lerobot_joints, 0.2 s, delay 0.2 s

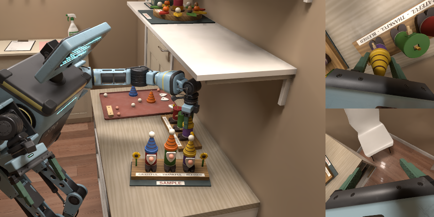R joints 151 101 -82 134 -93 98 -136, 367 -471 267, 55 -14 -82, -25 -97 0, 110. L joints 119 29 -82 53 -95 96 -168, 669 292 106, 0 -1 -100, 19 98 -1, 57. Torso joints 372. Base. Camera 840 -1062 920, -20 86 -48, 97 25 5
{"right_j1.pos": 150.7, "right_j2.pos": 101.1, "right_j3.pos": -81.6, "right_j4.pos": 134.2, "right_j5.pos": -92.7, "right_j6.pos": 98.1, "right_j7.pos": -135.6, "right_grip.pos": 100, "left_j1.pos": 119.3, "left_j2.pos": 29.0, "left_j3.pos": -82.1, "left_j4.pos": 52.7, "left_j5.pos": -94.6, "left_j6.pos": 95.8, "left_j7.pos": -167.8, "left_grip.pos": 51, "t1.pos": 371.5, "forward.pos": 0.0, "left.pos": 0.0, "turn_left.pos": 0.0}

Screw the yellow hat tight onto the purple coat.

{"right_j1.pos": 150.7, "right_j2.pos": 101.2, "right_j3.pos": -81.7, "right_j4.pos": 134.1, "right_j5.pos": -92.7, "right_j6.pos": 98.1, "right_j7.pos": -135.7, "right_grip.pos": 100, "left_j1.pos": 119.0, "left_j2.pos": 28.8, "left_j3.pos": -81.3, "left_j4.pos": 52.2, "left_j5.pos": -95.1, "left_j6.pos": 96.3, "left_j7.pos": -136.3, "left_grip.pos": 62, "t1.pos": 371.5, "forward.pos": -0.1, "left.pos": 0.0, "turn_left.pos": 0.0}
